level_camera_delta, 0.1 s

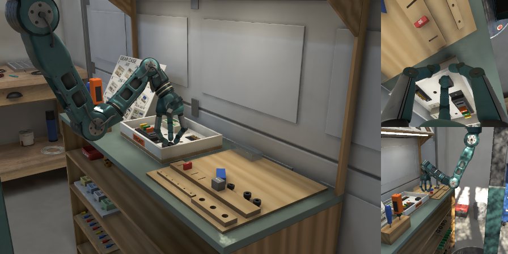R -69 456 1217, 2 100 1, -90 1 44, 22, tips 0 -19 152, 16 9 152, -17 10 152. Base. Camera 1389, 0 32 95, 100 1 0

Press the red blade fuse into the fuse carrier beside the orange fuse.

R524504452499500501500t500500500i501500500m500500500 B500500500
